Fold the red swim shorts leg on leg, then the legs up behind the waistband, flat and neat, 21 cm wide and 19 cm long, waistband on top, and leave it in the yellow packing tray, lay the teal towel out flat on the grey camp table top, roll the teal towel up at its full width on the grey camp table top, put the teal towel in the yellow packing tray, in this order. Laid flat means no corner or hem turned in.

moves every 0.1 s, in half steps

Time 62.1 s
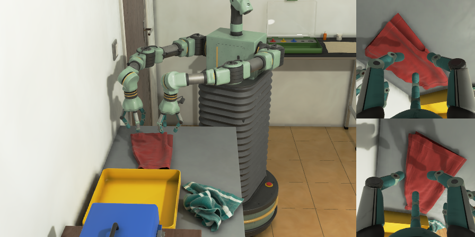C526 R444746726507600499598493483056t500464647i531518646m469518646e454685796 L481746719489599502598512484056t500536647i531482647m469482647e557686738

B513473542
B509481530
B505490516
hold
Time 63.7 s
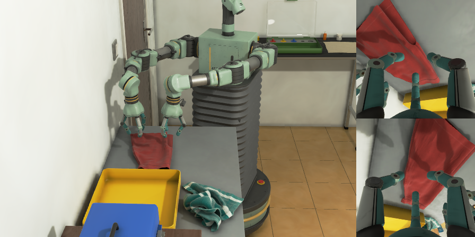C526 R446746715507600500599493492056t500464647i531518646m469518646e449685786 L484746712488599501599512493056t500536647i531482647m469482647e557686738

R501520502499500498500 L496520501
R498528501 L492528500
R498536501499502496500 L490536501500502500500
R499540502499502496500 L492542500
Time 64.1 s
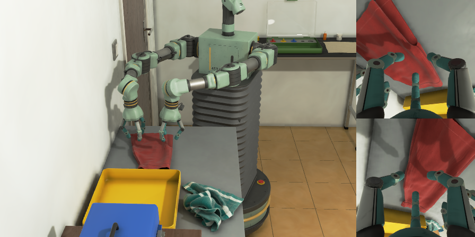C526 R445751714509600499599491492056t500464647i531518646m469518646e449688785 L482751711488599501599512493056t500536647i531482647m469482647e554689740

R499544502499502496500 L494544502
R499544504499500496500 L496544501499502502500
R501540502499500496500 L499542502
R503538503 L502538501
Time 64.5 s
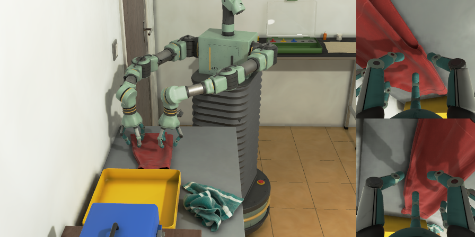C526 R444760714512599499599488491056t500464647i531518646m469518646e450694785 L480760711488599501599512491056t500536647i531482647m469482647e551694742

R505528503 L505530503
R504522505 L505520503
L505510505
hold
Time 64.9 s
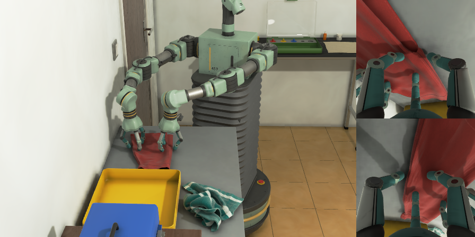C526 R445764714512599499599488491056t500464647i531518646m469518646e450697785 L480764711488599501599512491056t500536647i531482647m469482647e550697743

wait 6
R505496503
L507496504
hold
hold
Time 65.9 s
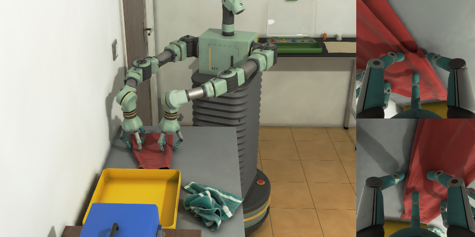C526 R445764714512599499599488491056t500464647i531518646m469518646e450697785 L480764711488599501599512491056t500536647i531482647m469482647e551697742

hold
R504498505
R504502505 L503500503
R504504505 L503502503
R505504503 L503506503
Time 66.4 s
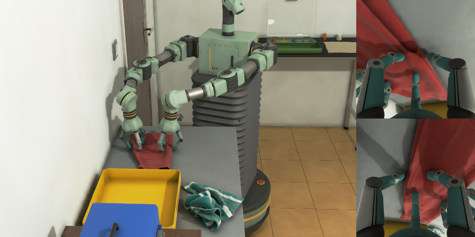C526 R445765714512599499599488491056t500464647i531518646m469518646e450697785 L480764711488599501599513491056t500536647i531482647m469482647e551698743

R505504503 L505504503
R505504503 L505504505
R505504505 L505504505
R505504505 L505506505
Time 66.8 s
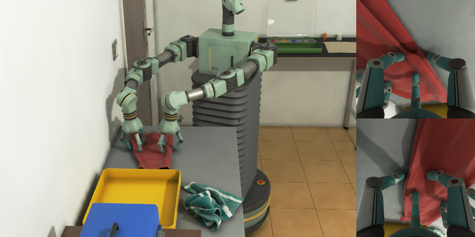C526 R445766714512599499599488491056t500464647i531518646m469518646e451698784 L480766711488599501599513491056t500536647i531482647m469482647e550699743

R505504505 L503506503
R505506505 L503506503
hold
R505504503 L503504503500500500500
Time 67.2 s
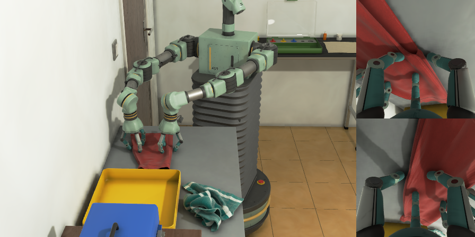C526 R445766714511599498599489491056t500464647i531518646m469518646e451698784 L480766711488599501599512491056t500536646i531482647m469482647e549699744

hold
Rt500499500
hold
hold
R505504505500500500500 L503502503500500500500
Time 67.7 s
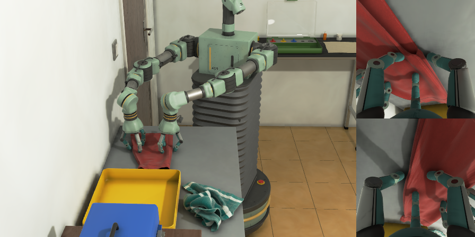C526 R445766714511599499599489491056t500464646i531518646m469518646e451698784 L480766711489599501599511491056t500536646i531482647m469482647e549699744

R505504505501500504500t500499501 L503504503501500496500
R505504505502500506500 L503504503500500494500
R505504505502500508500 L503504503500500492500
R504504505502500508500 L505504505498500494500
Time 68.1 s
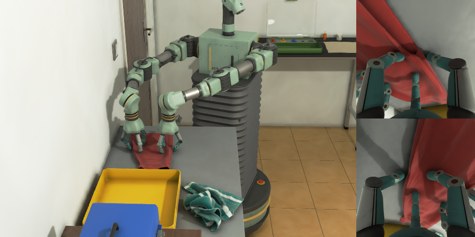C526 R445767714507600499599493491055t500464647i531518646m469517646e451698784 L480767711493600501599507491055t500536647i531482646m469482646e543699750

R503504503 L506502507499500496500
R503504503501500502500 Lm499500500
R503504503m500501501 L508504506
Rm500501501
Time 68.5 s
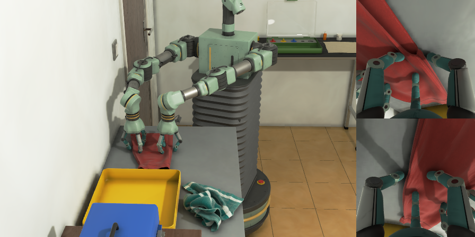C526 R445767714506600499599494491056t500464647i531518646m469518646e451698784 L480767711494600501599506491055t500536647i531482646m469482646e539700754

Ri501501501
Lm499500501
Lt500501500
hold
Li501499501m498500501
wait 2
R503504503500500500500t500506500i496498500m505498500 Lt500495500i496502500m504502500
hold
R503504503499500498500t500506500i496498500 L506502507501500502500t500495500i496502500m505503500
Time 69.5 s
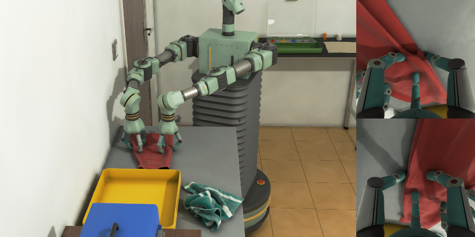C526 R445767714506600499599494491051t500468647i530517646m471517647e451698784 L480767711494600501599506491051t500533647i530483646m471483647e539700754

R503504503t500506500i496498500m504498500 Lt500495500i496502500m505503500
R504504505501500498500t500506500i496498500m504497500 Lt500495500i496502500
Rt500506500i496497500m504497500 L507504504501500502500t500495500i496502500m505503500
R504504505501500498500t500506500i496497500m504497500 L506504507501500502500t500495500m505503500
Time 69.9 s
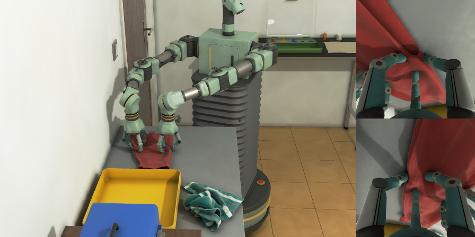C526 R445767714507600499599492491043t500473647i527516646m474515647e451698784 L479767711493600501599507491044t500528647i527484646m474484647e542700751

R503504503499500498500t500506500i496497500m505497500 L506504507501500504500t500495500i496502500
R503504503499500498500t500506500i496497500 Lt500495500i496502500m505503500
R503506503499500498500t500506500i496498500m505497500 L507504504501500504500t500495500i496502500m505503500
R504506505501500496500t500506500i496498500m505497500 L505504505501500504500t500495500i496503500m505504499
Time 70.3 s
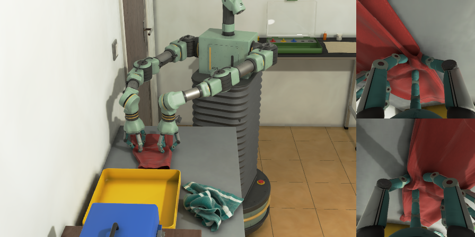C526 R446767714509600499599491491032t500481647i523513647m477513647e451698784 L479767711490600501599510491034t500522647i524486647m478486647e544699748

R504504505501500496500t500506500i496498500m505497500 L507504504501500504500t500495500i496503500m505504499
R504504505501500496500t500506500i496498500m505497500 L505504505502500506500t500495500i496503500m505504499
R503504503501500496500t500506500i496497500m505497500 L505504505500500506500t500495500i496503500
R503504503500500494500t500506500i495497500m505496500 L505504505500500508500t500495500i495503500m505504500
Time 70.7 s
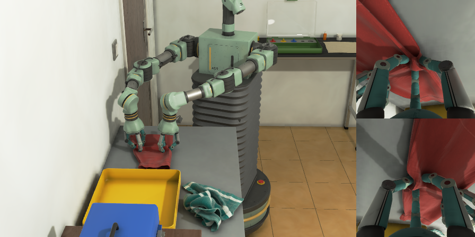C526 R446767714512599498599487491023t500488647i520512647m481512647e451699784 L479767711487599501599513491026t500517647i521487647m481488647e548699745

R504506505500500492500t500507499i495497500m506496499 L505504505500500508500t500495500i495503500
R502506506500500492500t500507499i495497499m506496499 L505504503502500508500t500494499i495504499m505504499
R502506506500500494500t500507499i494496499m506496499 L503506503502500508500t500494499i494504499m506505499
R504504505501500496500t500507499m505496499 Lt500494499i494504499m506506499
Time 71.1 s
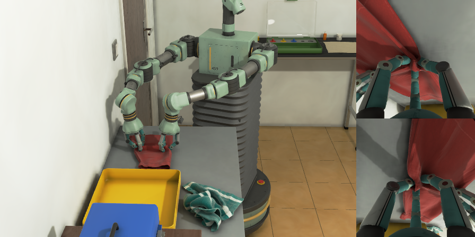C526 R446767714517598498598482491013t500493648i516511647m485510647e452699784 L479767711483598501598517491019t500512647i517489647m484488648e552700741

Rt500507499i495496499m503497499 L503504503t500494500m506506499
R505506505t500502498i495496499m500498499 Lt500500499i495504500m501503499
Rt500501498i495496499 Lt500500499i495504499
Rt500504498i498498499m502497499 Li494505499
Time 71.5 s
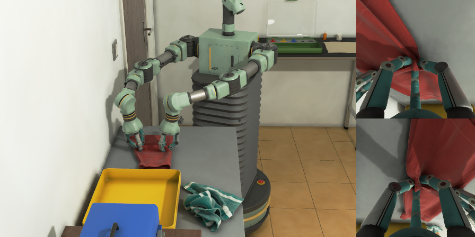C526 R446767714519598498598481491010t500495648i514510647m485510647e452699784 L479766711481598502598519491015t500511647i514491648m485489648e553700741

R504504505t500516492i486490491m516490491 Lt500492497i492506495m510507495
Rt500526484i474483480m528483480 Lt500481490i479513485m524515485
Rt500531476i466479470m535478470 Lt500472482i469519473m534521473
Rt500530477i468479471m533478471 Lt500472480i468520470m534521470
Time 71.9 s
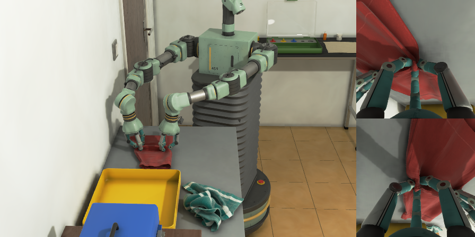C526 R447767714519598498598481491006t500498647i511510646m488511646e452700784 L479767711481598502598519491007t500508646i511492646m489491646e553700741

Ri468478472m532477472 Lt500473481i468520471m532521471
Rt500529478 Li468520472
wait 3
R503498503 L505500505
R503488503e511492493 L505490505e493492506
R503472503e511476493 L505472503e493476506
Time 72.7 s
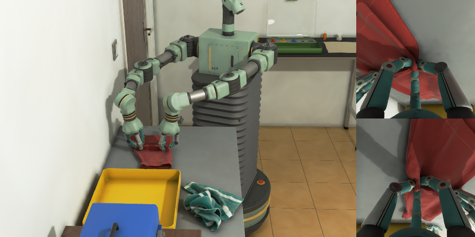C526 R447767714519598498598481491005t500498646i511510646m489511646e452699784 L479767712481598502598519491006t500508645i510492646m490492645e553700741

R503452503e509462495 L505452503m531520472e495462505
R504442505e509454494 L505444503e493454506
R504442505e509454494 L507442504e495454505
R504452507e511460493 L505452505e491458506
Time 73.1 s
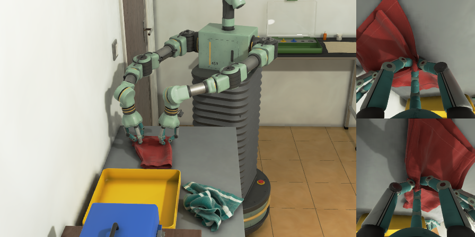C526 R447757714518598498598482491005t500498646i511510646m489511645e451691784 L479757711482598502598519491006t500508645i510492646m490492645e554692740

R504458505e512466491 L505458505e491464506
R504460505e512466491 L505462503e492468508
R504456505e512462491 L505456503e491462506
R504456505e512462491 L505456503e492462508
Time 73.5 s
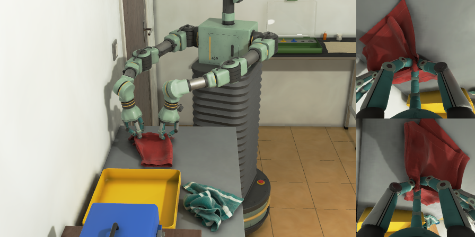C526 R446750714518598499598481491005t500498646i511510646m489511645e451684784 L479750711482598502598518491006t500508645i510492646m490492645e554685740

R504468505e516470489 L505468505e490470509
hold
hold
hold
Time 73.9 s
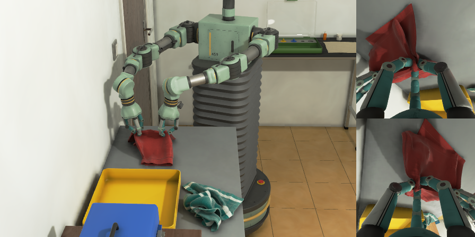C526 R446748714518598498598481491005t500498646i511510646m489511645e452680784 L479748712482598502598518491006t500508645i510492646m490492645e554681741

hold
R505494505
hold
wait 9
R504490505e512498491 L505490503e490496509
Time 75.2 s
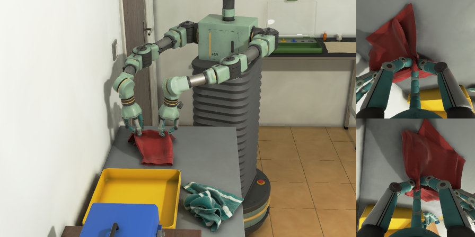C526 R446748714518598498598482491005t500498646i511510646m489511645e452680784 L479748712482598502598519491006t500508645i510492646m490492645e554681741

R504478505e512486491 L505476503e490484509
R504460505e512470492 L505460503e491470506
R505444505e511458493 L505446505e493458506
R506440507e511454493 L507442504e493454506
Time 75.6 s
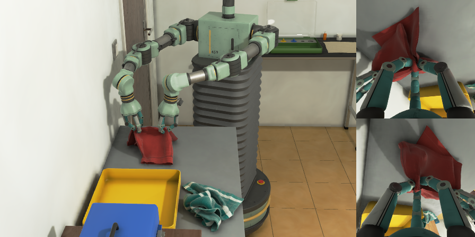C526 R446743714518598498598482491005t500498646i511510646m489511645e451675784 L479742711482598502598519491006t500508645i510492646m490492645e554676740

R506438507e510450491 L505438505e491448506
R504446505e514452492 L505444503e490452509
R504448505e514454490 L505448503e489454507
R504454505e514462490 L505456503e490460509
